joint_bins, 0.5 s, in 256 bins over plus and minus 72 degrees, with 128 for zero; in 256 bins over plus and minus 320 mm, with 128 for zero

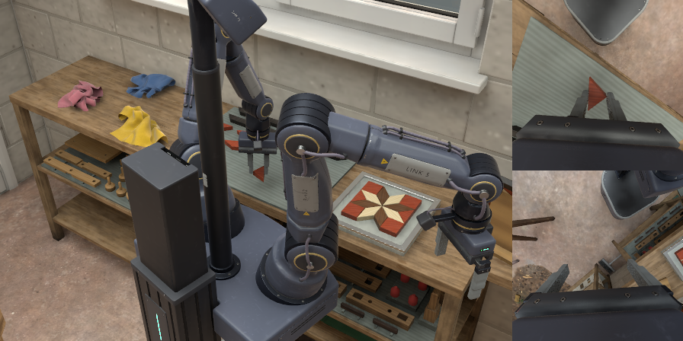R joints 47 -18 -5 108 -14 74 -24, 180 -472 301, -1 0 -100, 44 90 0, 110. L joints -18 26 -33 129 -14 26 43, 334 262 78, -1 1 -100, -66 75 1, 34. Torso joints 491. Base. Camera -657 -836 1174, 53 60 -60, 73 -68 -3

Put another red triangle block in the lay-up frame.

128 128 128 128 128 128 128 255 113 147 160 111 116 139 98 63 128 128 128 128
